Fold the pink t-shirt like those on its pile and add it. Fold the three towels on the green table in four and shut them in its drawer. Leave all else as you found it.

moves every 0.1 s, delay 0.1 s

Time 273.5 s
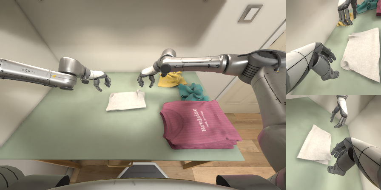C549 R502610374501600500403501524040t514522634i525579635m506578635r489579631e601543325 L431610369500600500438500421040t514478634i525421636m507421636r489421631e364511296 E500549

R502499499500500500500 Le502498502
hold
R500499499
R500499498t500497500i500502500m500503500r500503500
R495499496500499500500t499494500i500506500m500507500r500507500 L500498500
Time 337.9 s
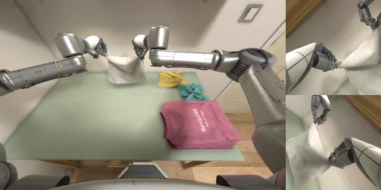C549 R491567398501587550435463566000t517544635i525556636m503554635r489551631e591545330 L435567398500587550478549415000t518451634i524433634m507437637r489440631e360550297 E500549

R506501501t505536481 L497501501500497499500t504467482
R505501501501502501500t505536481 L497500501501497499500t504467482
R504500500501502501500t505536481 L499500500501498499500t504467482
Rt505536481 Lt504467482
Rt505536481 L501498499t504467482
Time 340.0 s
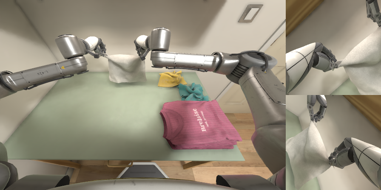C549 R493568399501587550438461568000t517544635i525556636m503554635r489551631e592546329 L433568399500586550482549415000t518451634i524433634m507437637r489440631e360552297 E500549

R501500507t505536481 L501500507t504467482
R501502513t505536481 L501502513t504467482
R501504517t505536481 L501503518t504467482
R501505520t505536481e491501504 L501505521t504467482
R501507522t505536481e492500503 L501507522t504467482
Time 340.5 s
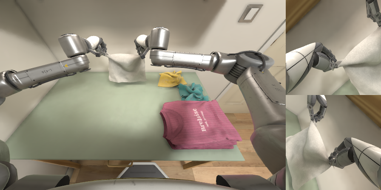C549 R493569404501587550438461568000t517544635i525556636m503554635r489551631e591547330 L433569405500587550482549415000t518451634i524433634m507437637r489440631e362553300 E500549

R501508522t505536481e491504503 L500508521t504467482
R501509521t505536481 L501508521t504467482
R501510518t505536481 L501509519t504467482
R501510516t505536481 L501510516t504467482
R501508512t505536481 L501509511t504467482
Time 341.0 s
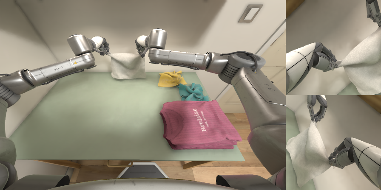C549 R493574417501587550438461568000t517544635i525556636m503554635r489551631e585549332 L433574417500587550482549415000t518451634i524433634m507437637r489440631e369558306 E500549

R501506508t505536481 L500506508t504467482
R501504503t505536481 L501503504t504467482e505500505
Rt505536481 Lt504467482e503499503
Rt505536481 Lt504467482
Rt505536481 Lt504467482
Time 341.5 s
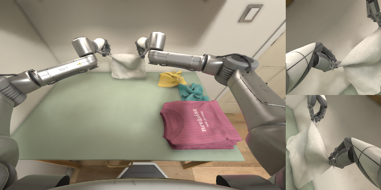C549 R493577420501587550438461568000t517544635i525556636m503554635r489551631e584551332 L433577421500586550482549415000t518451634i524433634m507437637r489440631e370558307 E500549

Rt505536481 Lt504467482
Rt505536481 Lt504467482
Rt505536481 Lt504467482
Rt505536481 Lt504467482
Rt505536481 Lt504467482
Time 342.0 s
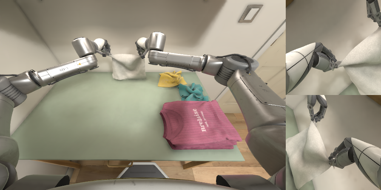C549 R493578420501587550438461568000t517544635i525556636m503554635r489551631e584551332 L433578421500586550482549415000t518451634i524433634m507437637r489440631e370559307 E500549

Rt505536481 Lt504467482
Rt505536481 Lt504467482
Rt505536481 Lt504467482
Rt505536481 Lt504467482
R501499498t505536481 L501499498t504467482
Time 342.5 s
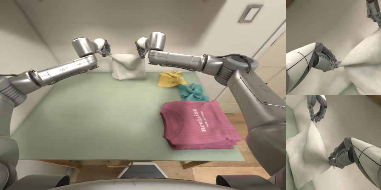C549 R493578420501587550438461568000t517544635i525556636m503554635r489551631e584551332 L433578421500586550482549415000t518451634i524433634m507437637r489440631e370559307 E500549

R501501495499500500500t505536481 L501501494499500500500t504467482
R501505491t505536481 L501504490t504467482
R501508486498500500500t505536481 L501507486498500500500t504467482
R501510482498500500500t505536481 L501510483498500500500t504467482
R500510480497500500500t505536481 L500511480497500500500t504467482
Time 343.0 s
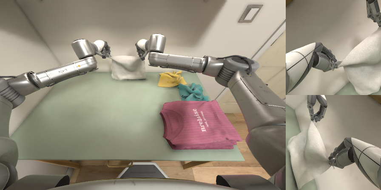C549 R493580417501587549438462569000t517544635i525556636m503554635r489551631e586552331 L433580417500587549482548414000t518451634i524433634m507437637r489440631e369559306 E500549

R501511478497500500500t505536481 L500511478497500500500t504467482
R501510477496500500500t505536481 L501510477496500500500t504467482
R501510477495500500500t505536481 L501510477495500500500t504467482
R501511477495500500500t505536481e505501498 L501510478495500500500t504467482
R501511478495500500500t505536481 L501511478495500500500t504467482
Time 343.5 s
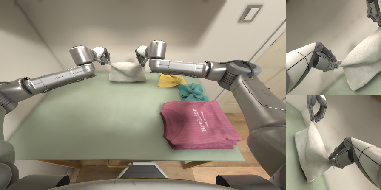C549 R493586406501590543438466571000t517544635i525556636m503554635r489551631e589556330 L433586406500590543483543411000t518451634i524433634m507437637r489440631e364561300 E500549

R501512479495501500500t505536481 L501512478495500501500t504467482
R501513480494500500500t505536481 L500512479494500501500t504467482e495496495
R501514480494500500500t505536481 L501514480494500500500t504467482e496496496
R501515480494500500500t505536482 L501514481494500500500t504467482
R500515480494500500500t505536482 L501515481494500500500t504467482
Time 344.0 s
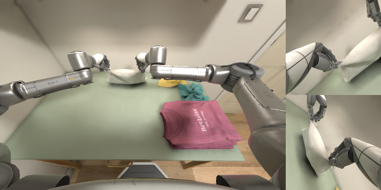C549 R493594394501594534438474574000t517544635i525556636m504554635r489551631e592558328 L433594394500594534482534407000t518451634i524433634m507437637r489440631e360559296 E500549

R501515480494500500500t505536482 L501515480494500500500t504467482
R501515481494500500500t505536481 L500515480494500500500t504467482
R501515481494500500500t505536481 L501514481493500500500t504467482
R501515481493500500500t505536481 L501515481493500500500t504467482
R501515480493500500500t505536481e501502499 L501515481493500500500t504467482
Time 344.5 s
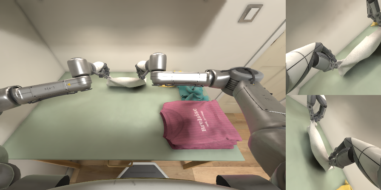C549 R493602384501597523438482577000t517544635i525557636m504554635r489551631e594562327 L433602384500597523483523404000t518451634i524433634m507438637r489440631e358560292 E500549

R500515481493500500500t505536481 L500515481493500500500t504467482
R500515482493500500500t505536481 L501515482493500500500t504467482
R501514483493500500500t505536481 L501514483493500500500t504467482
R501512486494500500500t505536482 L500512486493500501500t504467482
R501509490495500500500t505536482 L501508489495500501500t504467482
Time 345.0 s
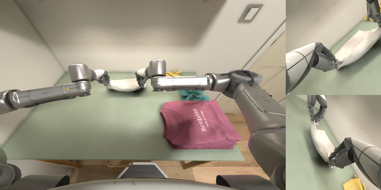C549 R493611374501599511438492578000t517544635i525557636m504554635r489551631e595564326 L433611375500599511483511402000t518451634i524433634m507438637r489440631e357561290 E500549

R501505492496500500500t505536482 L501505493497500500500t504467482
R501502495t505535481 L501502496t504467482
Rt505536481 L500500498499500500500t504467482
Rt505536481 Lt504467482
Rt505536481 Lt504467482
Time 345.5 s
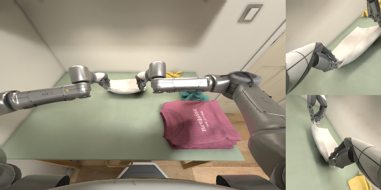C549 R493613372501600507438495579000t517544635i525557636m504554635r489551631e595565325 L433613372500600507483507402000t518451634i524433634m507438637r489440631e357561290 E500549

Rt505535481 Lt504467482
R501498500t505535481 L501498500t504467482
R501496504t505535481 L501496503t504467482
R501494508501500500500t505536482 L501493507501500500500t504467482
R500492513502500500500t505536482 L501491511502500500500t504467482
R501491517502500500500t505536482 L500491515502500500500t504467482
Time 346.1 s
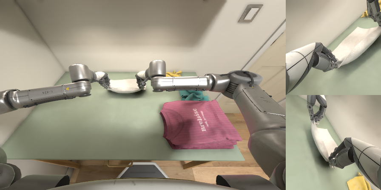C549 R493611374501600507438495578000t517544635i525557636m504554635r489551631e594563326 L433611374500600508483508402000t518451634i524433634m507438637r489440631e357560292 E500549

R501492520502500500500t505536482 L500492518502500500500t504467482
R501495522503500500500t505536482 L501494520503500500500t504467482e508500511
R501498523504500500500t505535481 L501497522504500500500t504467482e508501511
R501499523504500500500t505535481 L500499523504500500500t504467482e509504511
R501500523504501501500t505536481 L501501523503500500500t504467482
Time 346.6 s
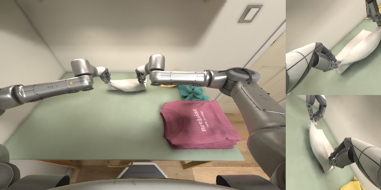C549 R493609386501599512438491578000t517544635i525557636m504554635r489551631e591562328 L433609385500599512483512402000t518451634i524433634m507438637r489440631e361560296 E500549

R501501523504500501500t505536482 L501501523504500500500t504467482
R502503523504500500500t505536482 L501502523504500500500t504467482
R501502522504500500500t505536482 L501502523504500500500t504467482
R501504522504500500500t505536481e491501503 L501504522504500500500t504467482
R501507522504500500500t505536481 L500506522505500500500t504467482
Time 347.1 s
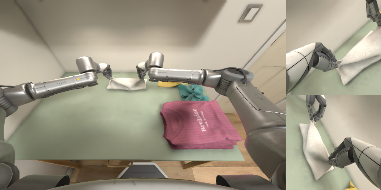C549 R493610398501598517438487578000t517544635i525557636m503554635r489551631e588563329 L433611397500599517482517403000t518451634i524433634m507438637r489440631e365563300 E500549

R501509522504500501500t505535481 L501509521505500500500t504467482
R501511521504500501500t505535481 L501511521504500500500t504467482
R501512520504500500500t505535481 L501512521504500500500t504467482
R502513520504501500500t505535482 L501512520504500500500t504467482
R501514518504500500500t505536482 L500514518504499500500t504467482
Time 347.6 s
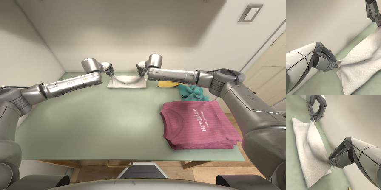C549 R493616410501597523438482576000t517544635i525557636m504554635r489551631e583566330 L433616409500597524482523404000t518451634i524433634m507438637r489440631e371570305 E500549

R501516514503500500500t505536482 L500516514t504467482
R501516505t505536482 L501516505501500500500t504467482
R501515498499500501500t505536481 L501514498499500501500t504467482e505505502
R501511494498500501500t505535481 L501511494t504467482
R501507493t505535481 L501507494499500500500t504467482
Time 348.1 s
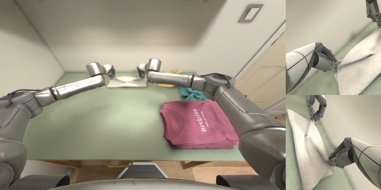C549 R493624416501597525438480576000t517544635i525557636m503554635r489551631e579571329 L433624415500597525483525405000t518451634i524433634m507437637r489440631e375575306 E500549

R501504495t505535481 L501504495t504467482
Rt505535481 Lt504467482
Rt505536482 Lt504467482
Rt505536482 Lt504467482
Rt505536482 L500498500499500500500t504467482
R501499499499500500500t505536481 L500498501496500500500t504467482
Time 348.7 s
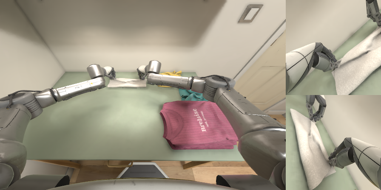C549 R493627414500597524438481576000t517544635i525557636m503554635r489551631e579573329 L433627413500597524483524404000t518451634i524433634m507437637r489440631e375576306 E500549

R501499499498500500500t505535481 L500498502492500500500t504467482
R501499499497500500500t505535481 L500497504488500500500t504467482
R501500500497500500500t505535481 L499497505485500501500t504467482
R501500500497500500500t505535482 L499496505484500501500t504467482
R501499499497500500500t505536482 L499496504485500500500t504467482
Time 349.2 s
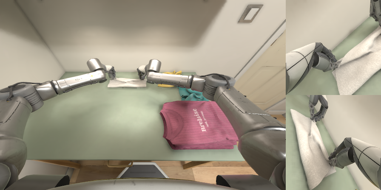C549 R493627414500598520438484577000t517544635i525557636m504554635r489551631e578571330 L432627415500600505482505402000t518451634i524433634m507438637r489440631e380566314 E500549

Rt505536482 L499496502488500500500t504467482
R501499499499500500500t505536482 L500497501492500500500t504467482
R501499499t505536481 Lt504467482
Rt505535481 Lt504467482
Rt505535481 L500498499t504467482
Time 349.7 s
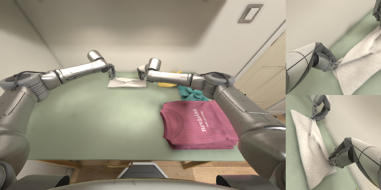C549 R493627414501598518438487577000t517544635i525557636m504554635r489551631e577570330 L432626416500599490482490402000t518451634i524433634m507438637r489440631e384562318 E500549

Rt505535481 Lt504467482
Rt505536482 Lt504467482
Rt505536482 Lt504467482
Rt503530486i496483492m502493496r500504501 Lt503473486i499512496m499511495r500498500
Rt500508495i499500497m503507499r500515503 Lt499496496i500502499m500499498r500490501
Rt497485499i500516500m502517500r500522502 Lt496520500i500491501m500488499r500486500
Rt496477500i500519500m501520501r500521499 Lt496527500i500487501m500484499r500483500
Rt495472501i500521499m501518501r500512498 Lt495529500i500487501m500484499r500488499
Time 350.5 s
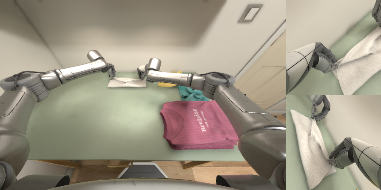C549 R493627414501598518438487577000t518545633i525562636m506560634r489564634e577570330 L432626416500599490482490402005t518454633i525431634m507435635r489432632e384562318 E500549

Rt498486500i500511499m501512500r500508498 Lt498514500i500494501m500492500r500493500
Rt499496500i500504499m500506500r500505499 Lt499504500
Ri500499500 Lt500499500i500501500
Rr500502500 Lt500498500
Rt500501500
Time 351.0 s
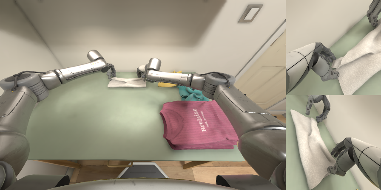C549 R493627414501598518438487577043t514521634i525580635m506580635r489580631e577570330 L432626416500599490482490402042t514479634i525420635m507420635r489420631e384562318 E500549

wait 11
R501493499 L500493499501501500500
R502486499500499500500 L499486499503501500500
R502479499500498500500e502483504 L497479498504502500500e493490498
R501477498500497499500 L496477496506503500500
R499476497500493499500 L494476493507506500500
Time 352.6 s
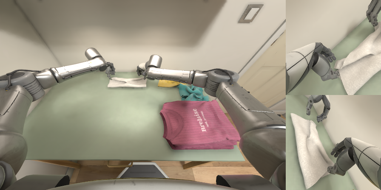C549 R493621414500598518437487576042t514521634i525580635m506580636r489580631e579566331 L431620416500600494480495402042t514478634i525420635m507420635r489420631e381560317 E500549

R497478494500490498500 L493478489508509501500
R493480490500489498500 L491478483509510501500
R490482488499489498500 L490481478509510500500
R487486486499490498500 L489484475508509500500
R487489486500491498500 L490488475507508500500
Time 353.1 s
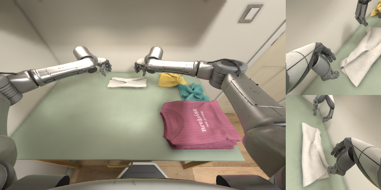C549 R489611410501598517423490563042t514521634i525580635m506580636r489580631e580554333 L426608408499599512464511407042t514478634i525420635m507420635r489420631e366555304 E500549

R489493488500493499500 L492493479505506500500
R492495491499495500500 L495495484503504500500
R497498494 L498497491501502500500
hold
R501499499
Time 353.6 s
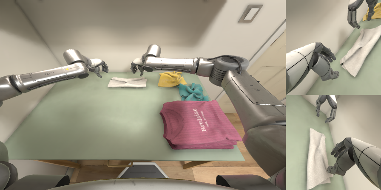C549 R486609406501599517418491557042t514521634i525580635m506580636r489580631e579552333 L423606401500598518458516411042t514478634i525420635m507420635r489420631e361554297 E500549

hold
hold
hold
R501501499500498500500 L507501502498499500500
R502502500499496500500 L513503505496497501500
R503505501497494501500 L519505507493495501500
